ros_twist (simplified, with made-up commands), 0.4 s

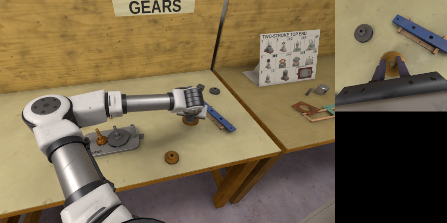R 664 -320 66, 45 -33 -83, -58 -81 0, 30. Base. Camera 247 -33 555, 67 -28 -68, -39 -92 0

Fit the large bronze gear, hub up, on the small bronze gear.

twist: {linear: {x: 0.031, y: 0.215, z: 0.089}, angular: {x: 0.00, y: 0.00, z: 0.46}}
gripper: {position: 0.000}
cmd_vel: {linear: {x: 0.000, y: 0.000}, angular: {z: 0.000}}
